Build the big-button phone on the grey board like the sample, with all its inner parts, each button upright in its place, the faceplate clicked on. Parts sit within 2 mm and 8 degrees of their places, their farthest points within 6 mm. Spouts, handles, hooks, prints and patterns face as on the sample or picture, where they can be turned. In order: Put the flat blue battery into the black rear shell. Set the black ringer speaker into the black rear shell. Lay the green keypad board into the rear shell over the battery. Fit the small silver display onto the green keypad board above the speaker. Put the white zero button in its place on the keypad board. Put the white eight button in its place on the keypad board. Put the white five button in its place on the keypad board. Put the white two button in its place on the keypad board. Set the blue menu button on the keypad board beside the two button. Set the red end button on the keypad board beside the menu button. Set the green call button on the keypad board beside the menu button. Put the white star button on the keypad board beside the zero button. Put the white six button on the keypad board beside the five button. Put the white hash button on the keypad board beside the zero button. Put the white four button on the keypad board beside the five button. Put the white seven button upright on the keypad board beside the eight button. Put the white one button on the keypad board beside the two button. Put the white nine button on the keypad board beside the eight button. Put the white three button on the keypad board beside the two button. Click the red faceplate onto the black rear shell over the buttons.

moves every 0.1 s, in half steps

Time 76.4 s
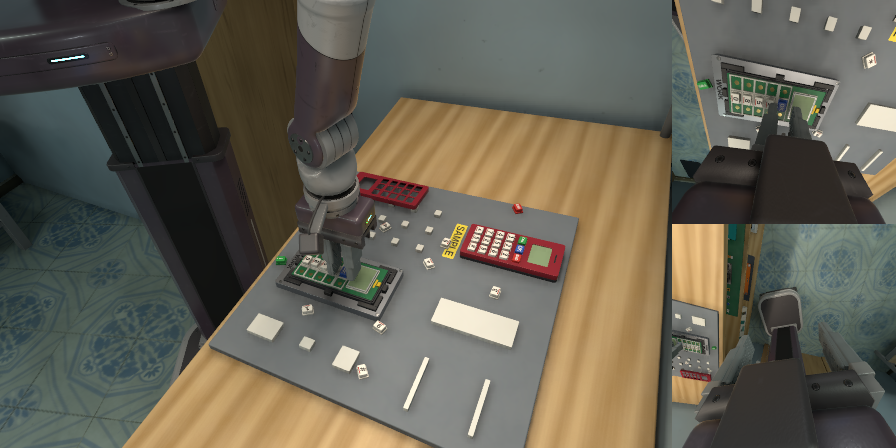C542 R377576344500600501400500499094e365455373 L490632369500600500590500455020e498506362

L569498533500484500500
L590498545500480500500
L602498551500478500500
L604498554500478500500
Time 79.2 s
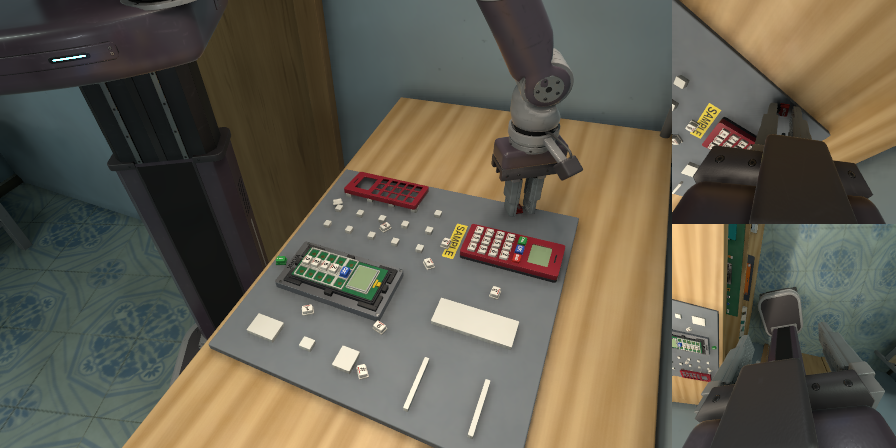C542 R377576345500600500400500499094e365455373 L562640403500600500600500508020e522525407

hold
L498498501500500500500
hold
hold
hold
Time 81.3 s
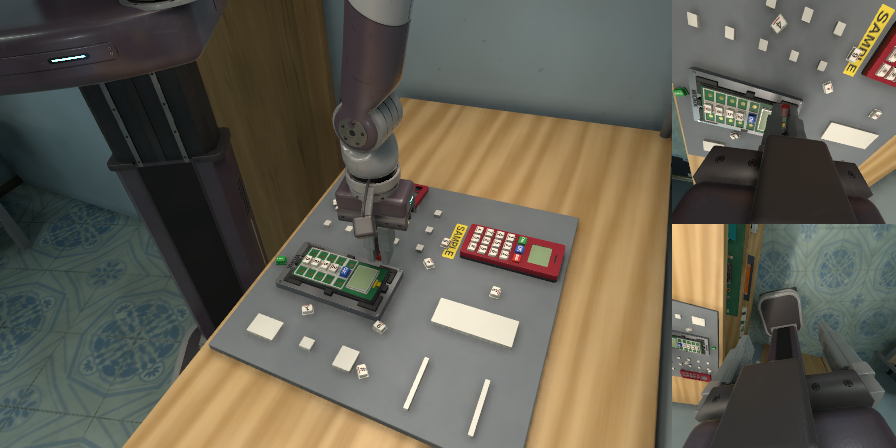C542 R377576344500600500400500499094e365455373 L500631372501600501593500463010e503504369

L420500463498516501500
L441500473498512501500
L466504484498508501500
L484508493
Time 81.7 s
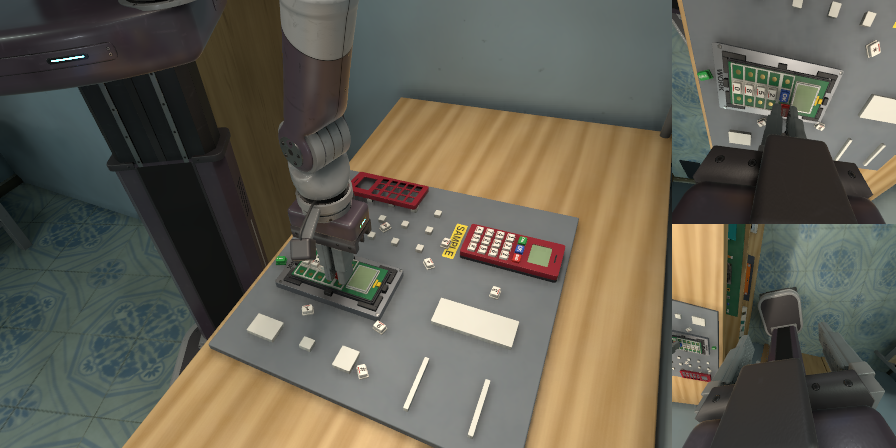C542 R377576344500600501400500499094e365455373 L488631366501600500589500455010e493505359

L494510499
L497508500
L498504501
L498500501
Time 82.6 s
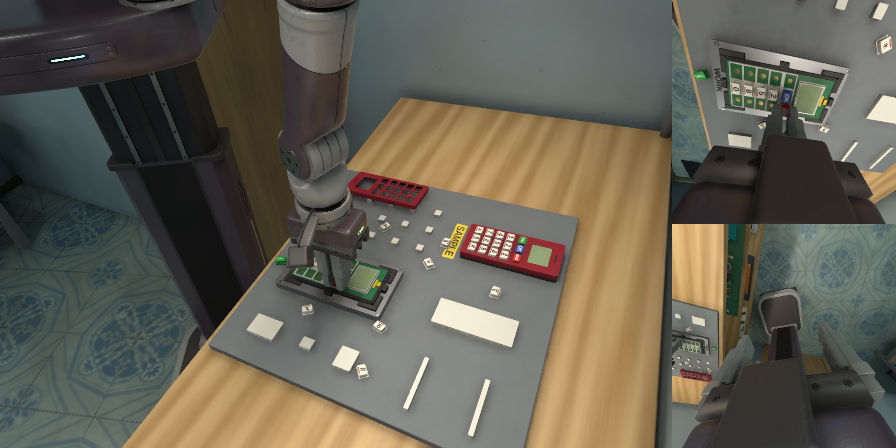C542 R377576345500600500400500499094e365455373 L487634366500600500589500454010e493507358

L498504501
L498502501
hold
L498500501
hold
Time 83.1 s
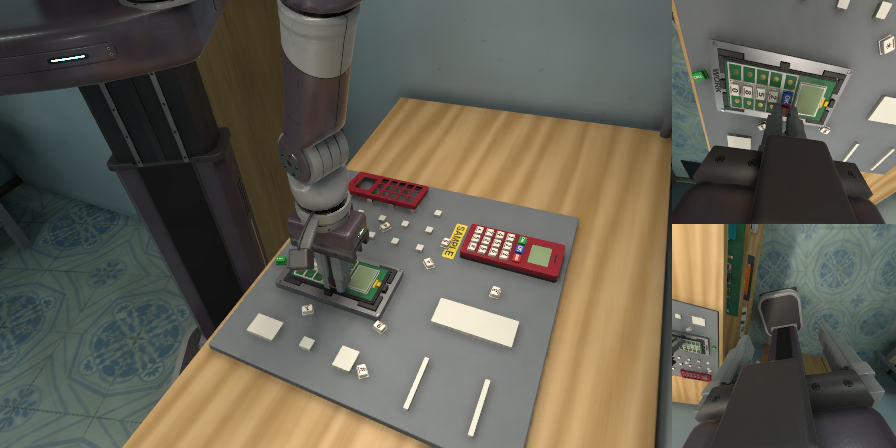C542 R377576345500600500400500499094e365455373 L487635366500600500589500454010e493508358

hold
L498498501500500500505
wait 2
L497498503
hold
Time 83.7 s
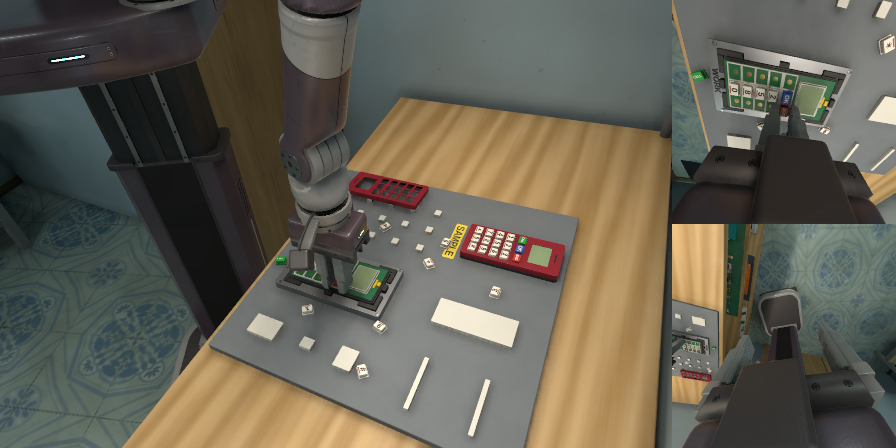C542 R377576344500600501400500499094e365455373 L487635365500600500589500454015e493508358

hold
hold
L498490501
L497482503500502500505
L491484508500512500500
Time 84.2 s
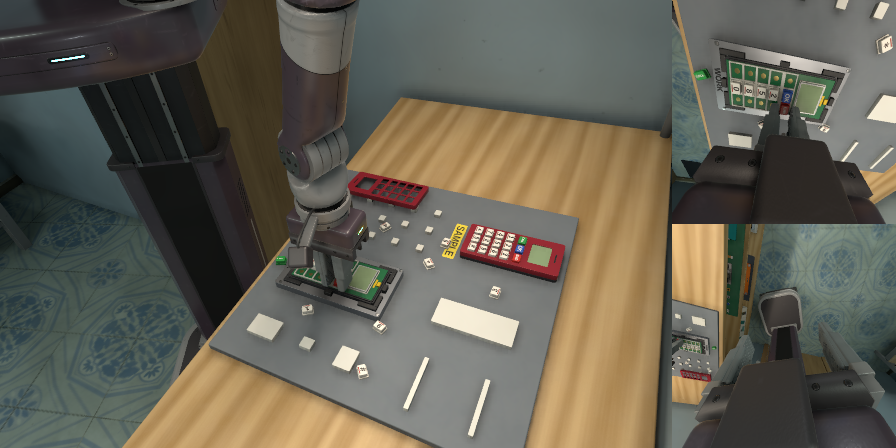C542 R377576344500600501400500499094e365455373 L486634365500600500589500454016e493507358

L478492518500526500500
L456498534500554500500
L434498549500584500500
L422498557500600500500
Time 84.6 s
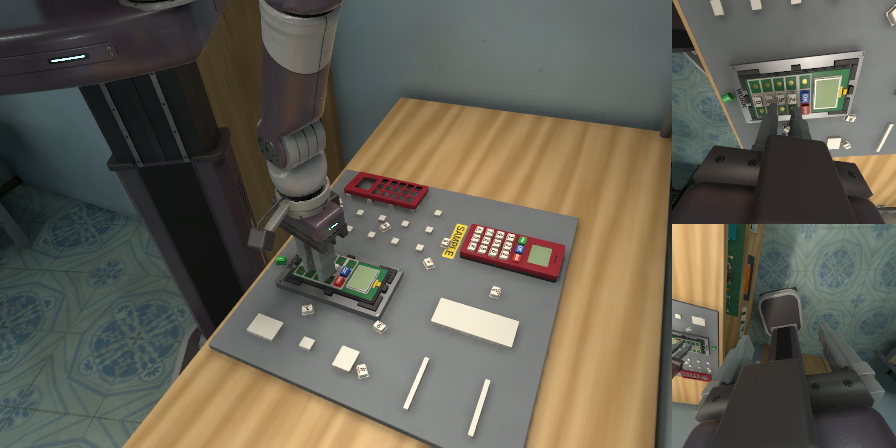C542 R377576345500600501400500499094e365455373 L478632372500600500565500424020e490508357

L419498559500604500500
L428498554498592501500
L442498546498576501500
L462498529500548500500
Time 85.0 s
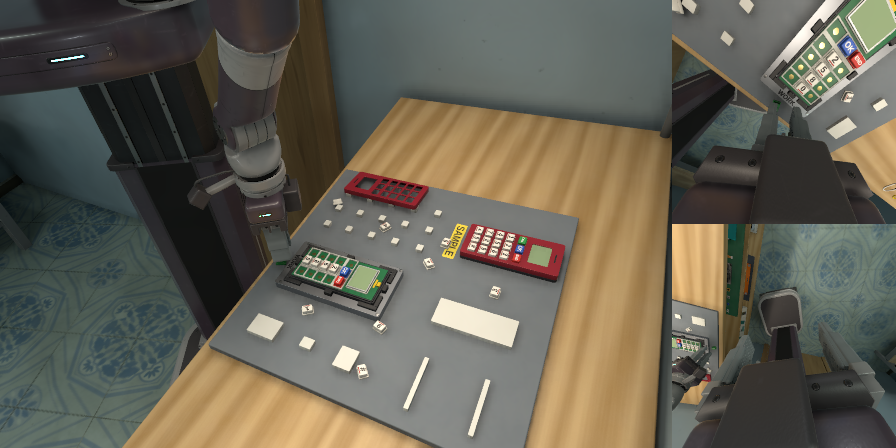C542 R377576345500600500400500499094e365455373 L464632383500600500504500400020e482515354

L482498515500524500500
L492500506
L497500503500502500500
hold
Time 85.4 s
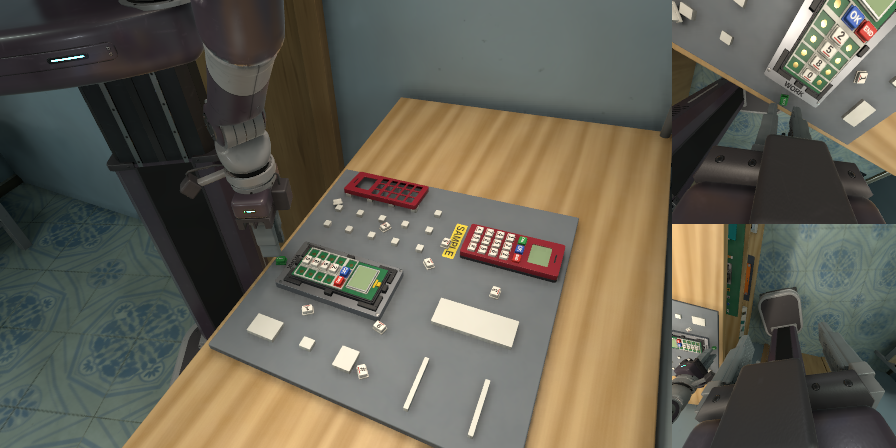C542 R377576344500600501400500499094e365455373 L461632385500600500493500400020e479516353

hold
L500510503
L500522503500498500500
L500528503
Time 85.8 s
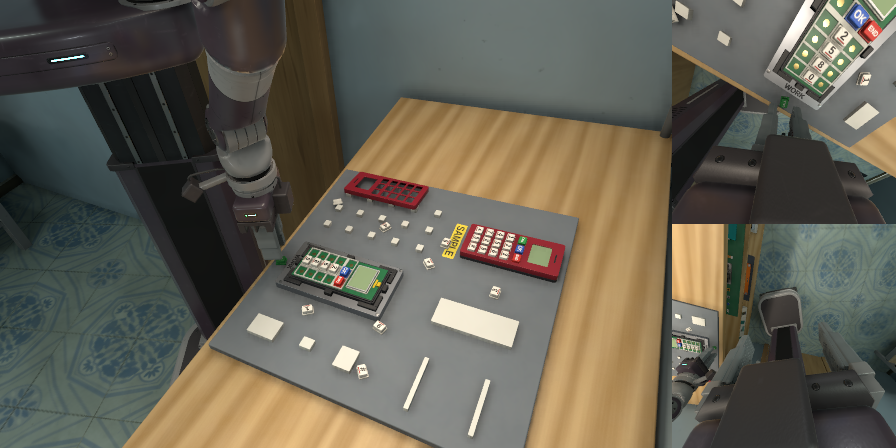C542 R377576344500600501400500499094e365455373 L461635385500600500493500400020e480519353

L498528501
L498522501
L497512503
hold
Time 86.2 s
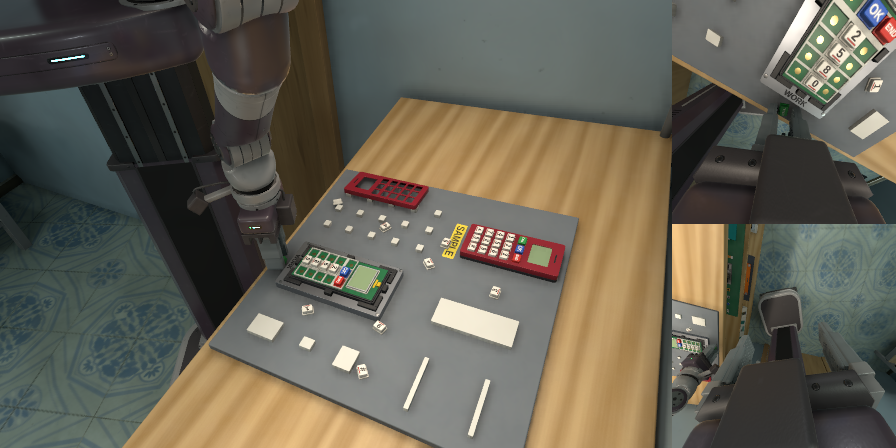C542 R377576344500600501400500499094e365455373 L461640385500600500493500400020e479523354

L500498503
L500498503500500500488
L498498501
hold
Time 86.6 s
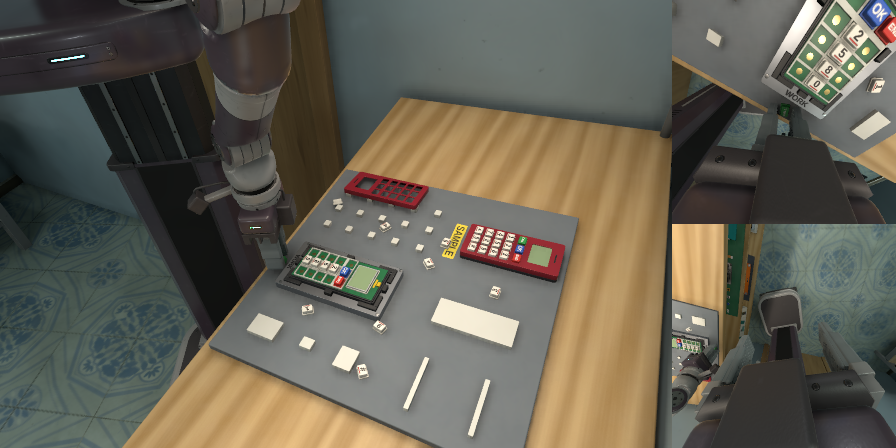C542 R377576345500600500400500499094e365455373 L461640385500600500494500400020e479523354

hold
hold
hold
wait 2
L500486503
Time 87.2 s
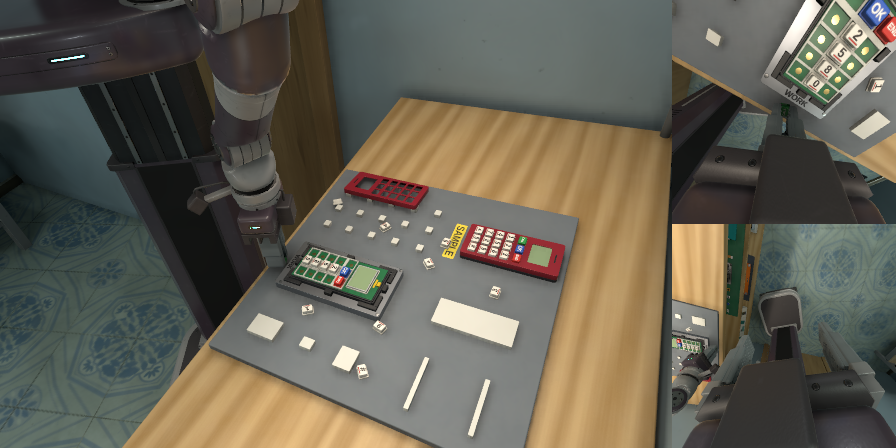C542 R377576344500600501400500499094e365455373 L461640385500600500493500400010e479523354

L500472503
L501462502500506500500
L507458499500518500500
L522470495500542500500
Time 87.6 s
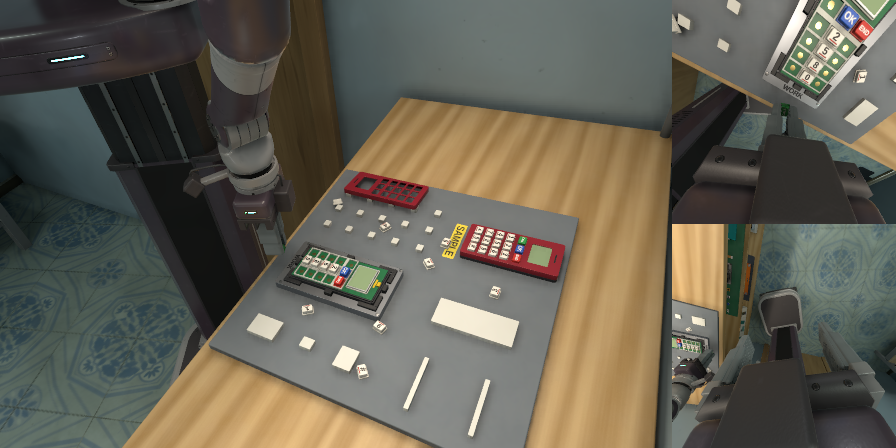C542 R377576345500600501400500499094e365455373 L463632384500600500484500401010e481516354

L536486491500568500500
L547496487500588500500
L552498488500598500500
L555500488500602500500
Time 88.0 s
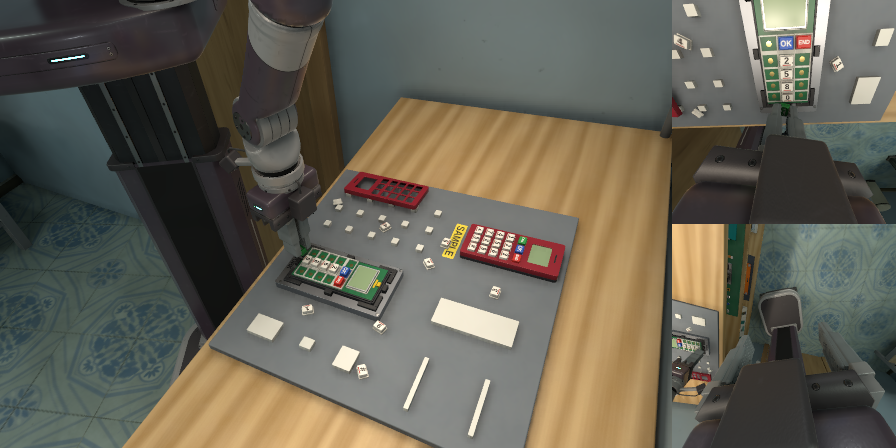C542 R377576344500600501400500499094e365455373 L471631382500600500435500424010e490511360

L554500489500604500500
L554498487500604500500
L552496488500604500500
L549498488500598500500
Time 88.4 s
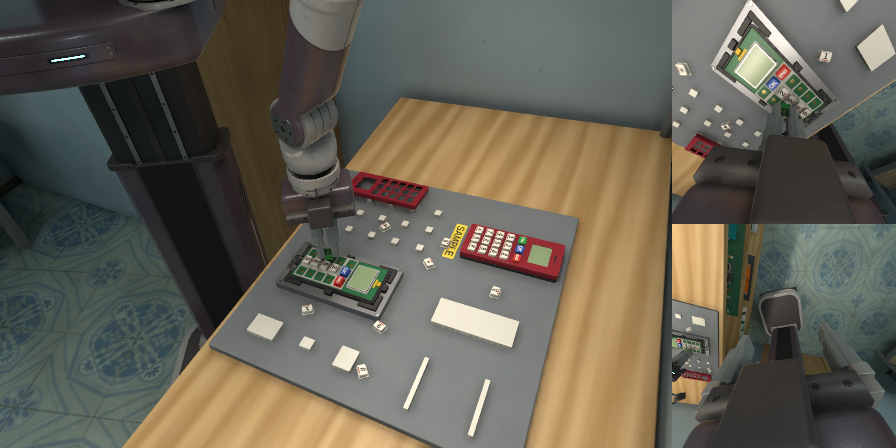C542 R377576344500600501400500499094e365455373 L485631379499600500400499499010e498507366

L545498489499588498500
L533500493499568498500
L523500494499550498500
L512502498502528499500
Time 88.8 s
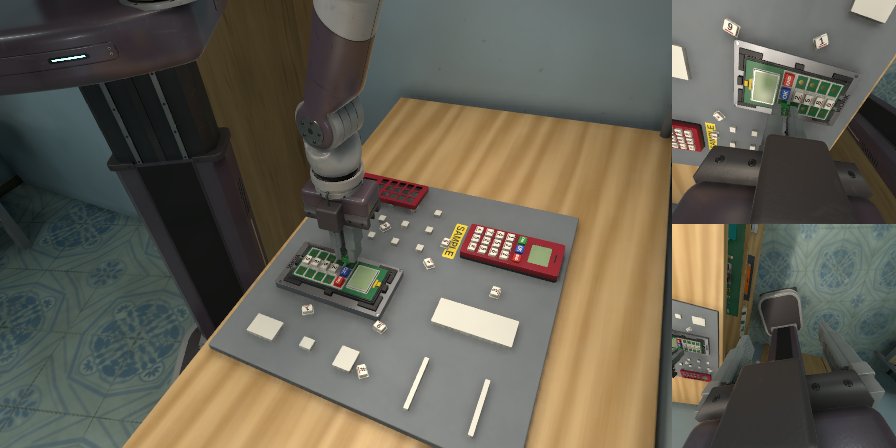C542 R377576345500600500400500499094e365455373 L492632376500600499410500543010e501506369

L504506499502512499500
L500508500
L498506501
hold
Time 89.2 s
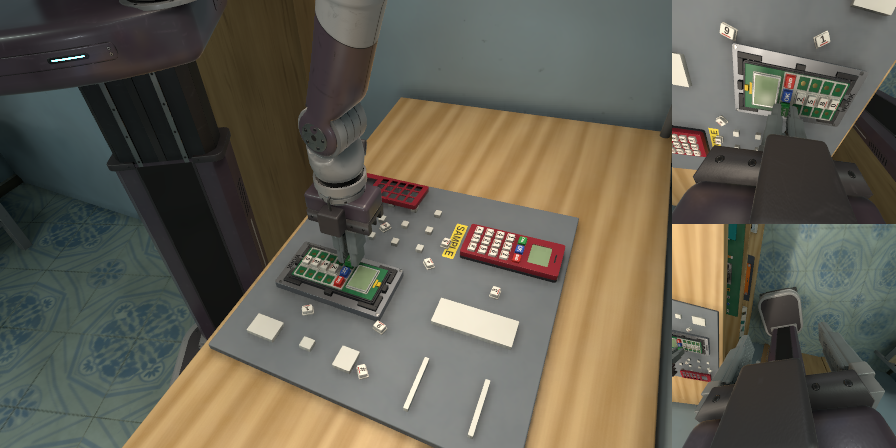C542 R377576344500600501400500499094e365455373 L492633376500600500411500546010e501507369

L498500504
hold
hold
hold
L497500500
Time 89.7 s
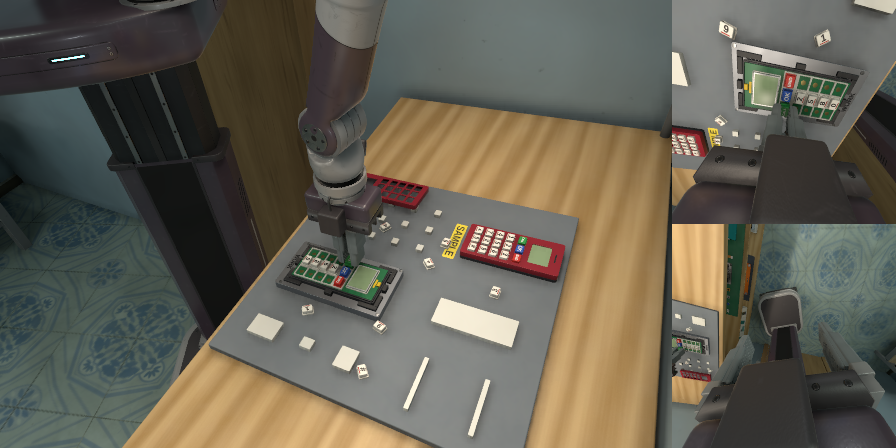C542 R377576345500600500400500499094e365455373 L492633377500600500411500546010e501507369

L497500500500502500500
L498502501
L498504501
L498504501
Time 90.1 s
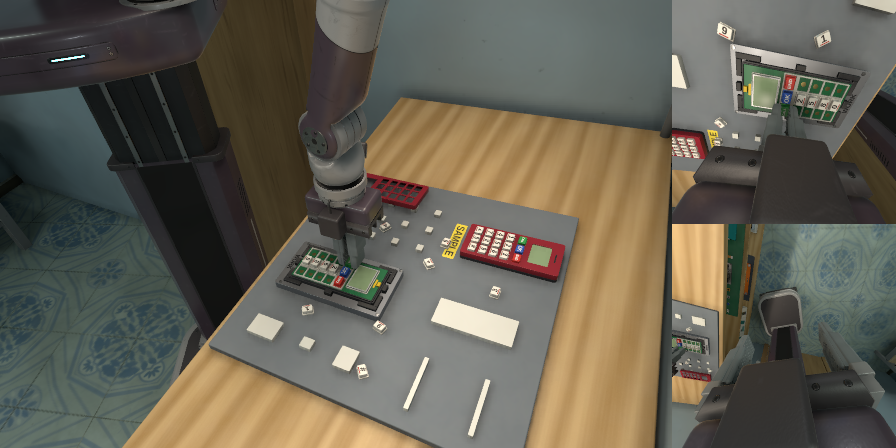C542 R377576345500600500400500499094e365455373 L492634376500600500411500546010e501508369

hold
hold
hold
L498498501500500500505
hold
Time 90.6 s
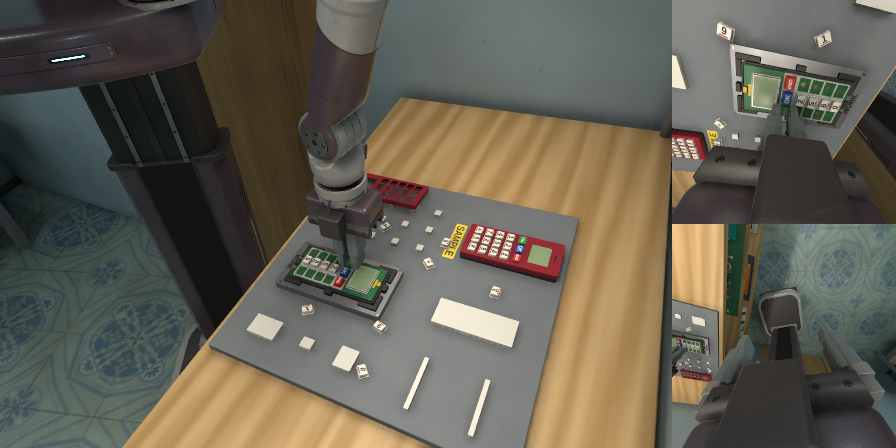C542 R377576344500600500400500499094e365455373 L492635376500600500411500546015e501509369

hold
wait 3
L497490503
L500482503500498500505
L507484502499494498500
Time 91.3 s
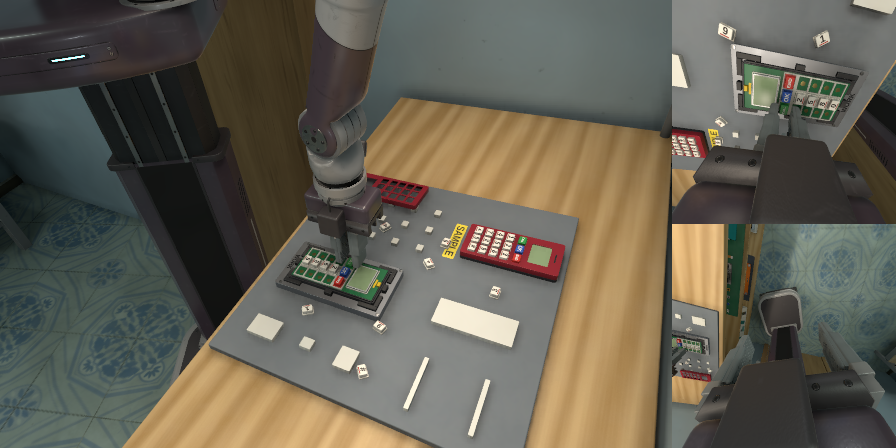C542 R377576344500600501400500499094e365455373 L492633376500600500411500546020e501507369

L517492502499486498500
L544496500500466500500
L572498500500446500500
L592498502500434500500
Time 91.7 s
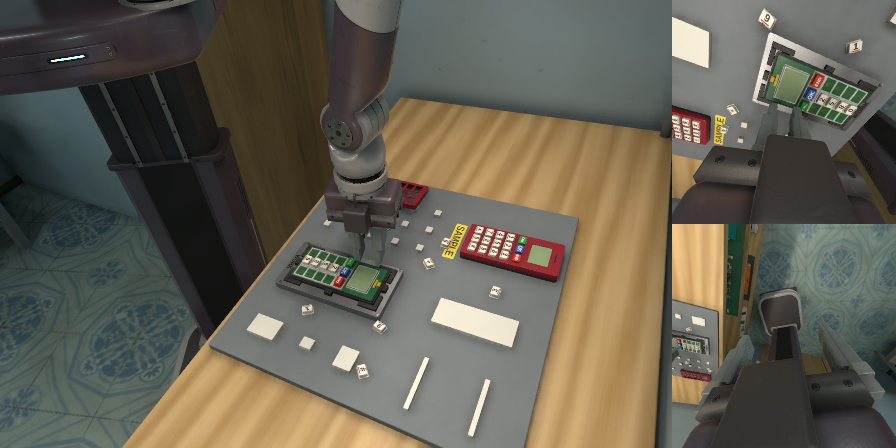C542 R377576344500600501400500499094e365455373 L499632376500600500404500530020e505505373

L598498502500430500500
L584498501500438500500
L558498501500454500500
L534496500499472498500
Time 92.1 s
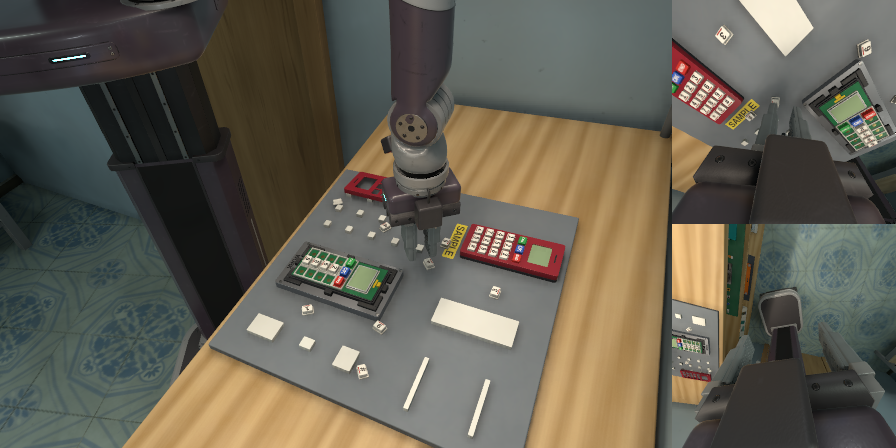C542 R377576345500600500400500499094e365455373 L518632376500600500401500484020e510506380

L516496500499488498500
hold
hold
hold
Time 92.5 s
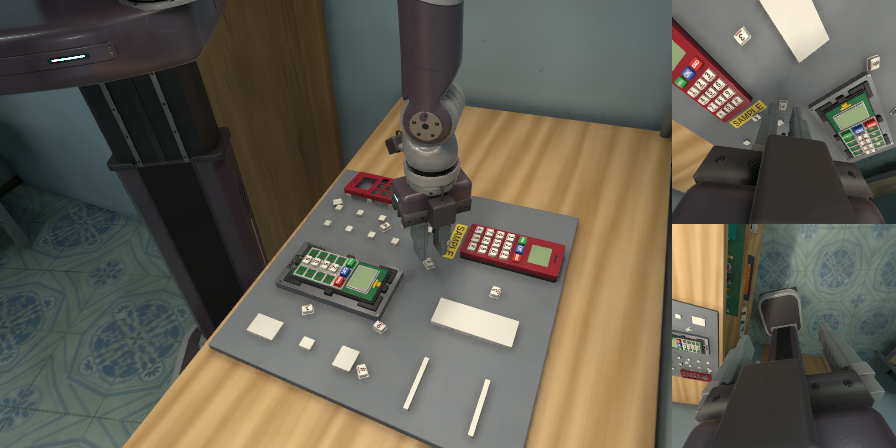C542 R377576345500600501400500499094e365455373 L521632376500600500403500475020e511506381

L498510501
L498522501
L498530501
L497530503500498500500
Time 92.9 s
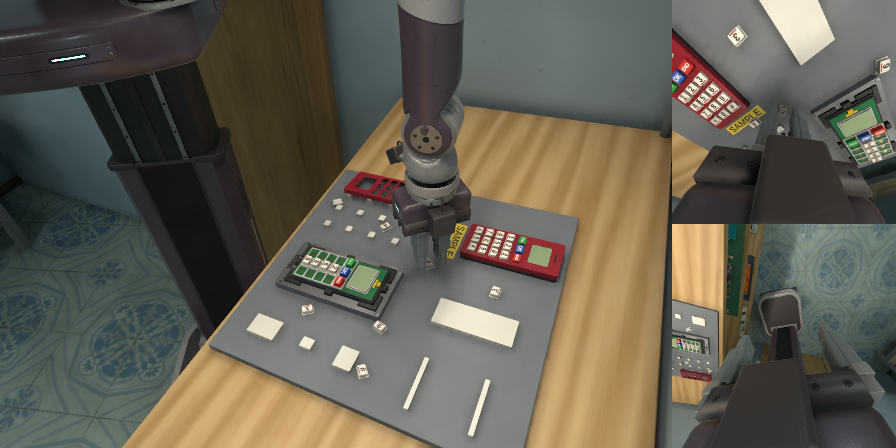C542 R377576345500600500400500499094e365455373 L521637376500600500403500475020e511510381

L497522503
L498510501
hold
hold
L500498503500500500488
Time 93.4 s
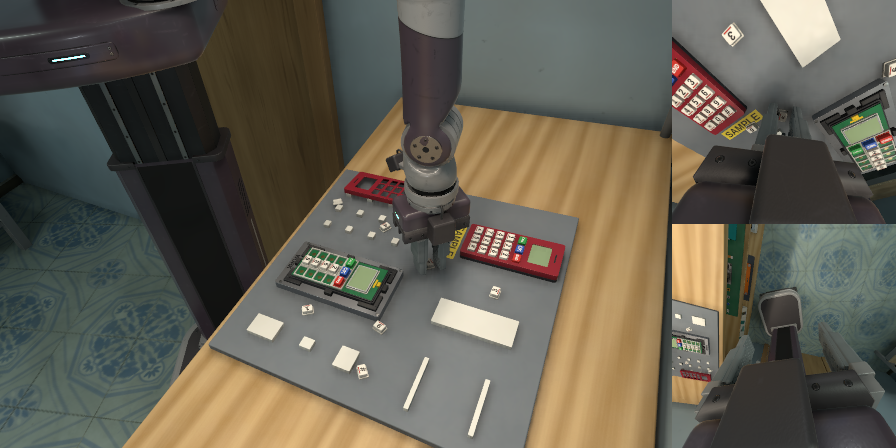C542 R377576345500600500400500499094e365455373 L521640376500600500403500474020e511513380

hold
L498498501
hold
hold
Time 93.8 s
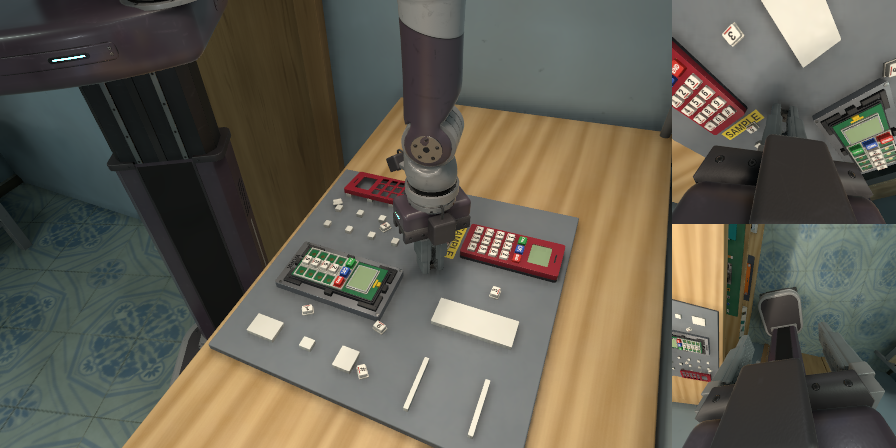C542 R377576345500600500400500499094e365455373 L521640376500600500403500474011e512513380

hold
hold
hold
Re498500501 L498484501e507486496
Re500500503 L498470501e511472494
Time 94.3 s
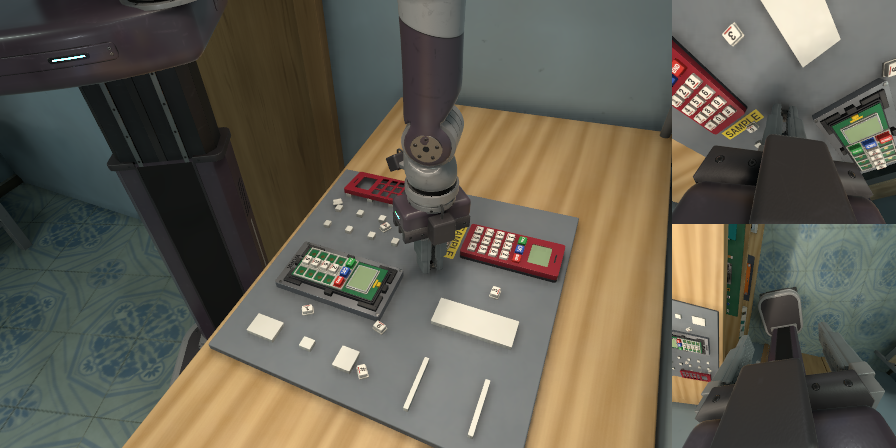C542 R377576344500600500400500499094e365455373 L521639376500600500403500474010e512512380

Re500500503 L494460502500494500500e509462495
L485460504500482500500e497462500
Re501502502 L470472507500456500500e484474500
Re503500500 L454486510500432500500e477488501
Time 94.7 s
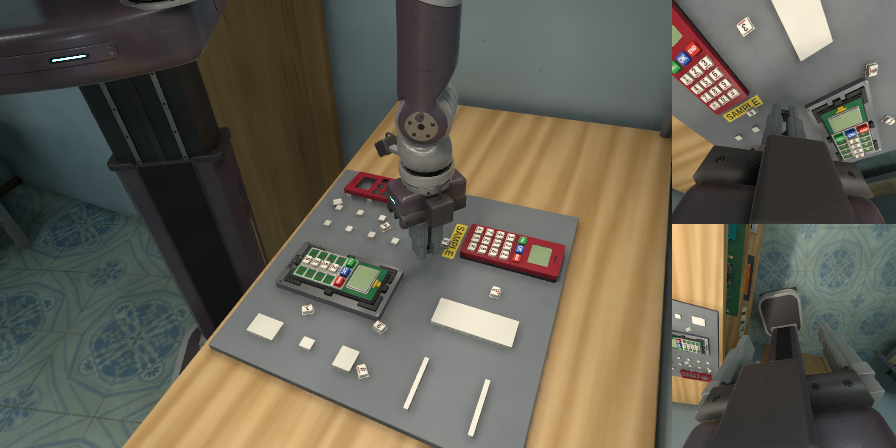C542 R377576345500600500400500499094e365456373 L519632376500600500409500459010e511505380

L442494512499414498500e478494495
Re502496496 L433498514499402498500e487498490
L432500512498396501500
L433500514500394503500
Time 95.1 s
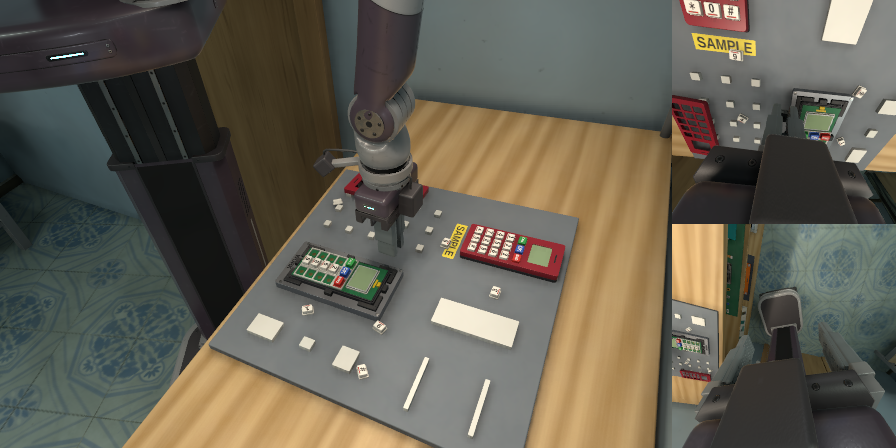C542 R377576345500600501400500499094e365455372 L507631378501600500447500415010e507504377

L433498514500396500500
L433498514500396500500
L431498513500394500500
L432498512500396500500
